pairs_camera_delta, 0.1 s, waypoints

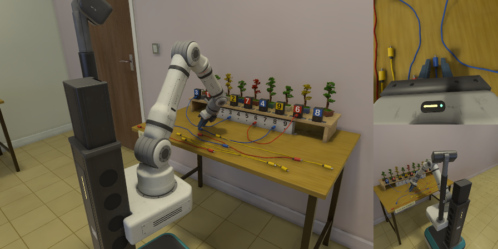R 85 4 1466, -38 63 68, 71 -28 65, 26. Base. Camera 568, -4 -93 -36

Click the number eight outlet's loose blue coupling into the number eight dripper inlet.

position x=+1 y=+15 z=+6 rotation rx=+0.0 ry=-0.3 rz=-0.2 | base forward=+1 left=+0 turn_left=+0.0
